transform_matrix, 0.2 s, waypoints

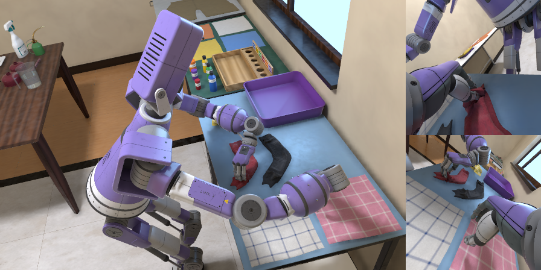R 585 -109 854, 0 0 -100, -17 99 0, 48, tips 15 15 124, 21 78 126, 4 79 125, -12 79 122. L 341 67 788, -14 -31 -94, 47 81 -34, 0, tips 14 -36 126, 20 -52 126, 4 -50 127, -12 -47 121. Base. Camera 302 -881 1876, -6 75 -66, 99 -3 -13
right matrix: -0.986 -0.167 0.002 0.585 -0.167 0.986 0.001 -0.109 -0.002 0.000 -1.000 0.854; gripper: 0.048; thumb: 0.015 0.015 0.124; index: 0.021 0.078 0.126; middle: 0.004 0.079 0.125; ring: -0.012 0.079 0.122
left matrix: -0.872 0.469 -0.142 0.341 0.489 0.813 -0.315 0.067 -0.032 -0.344 -0.939 0.788; gripper: 0.000; thumb: 0.014 -0.036 0.126; index: 0.020 -0.052 0.126; middle: 0.004 -0.050 0.127; ring: -0.012 -0.047 0.121
base: 0.000 0.000 0.000

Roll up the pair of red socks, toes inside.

right matrix: -0.986 -0.167 0.002 0.585 -0.167 0.986 0.000 -0.108 -0.002 0.000 -1.000 0.854
left matrix: -0.873 0.447 -0.194 0.343 0.486 0.776 -0.402 0.072 -0.029 -0.445 -0.895 0.791; thumb: 0.017 -0.053 0.120; index: 0.020 -0.042 0.123; middle: 0.004 -0.043 0.124
base: 0.000 0.000 0.001
